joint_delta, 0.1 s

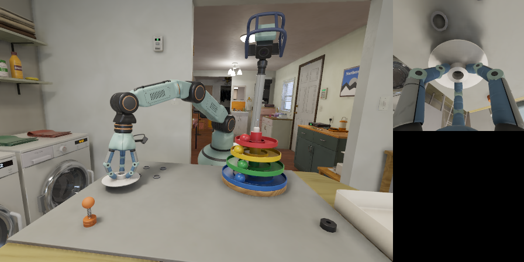R joints 34 47 50 6 69 -63, 550 -376 59, 8 -5 -100, 88 47 5, 35, tips 0 -27 146, 21 12 146, -22 13 146. Torso joints 202. Base. Camera 1110 -45 321, -98 -11 -17, -12 99 2

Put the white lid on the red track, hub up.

R478434567498497492485t500507498i490494496m508496497
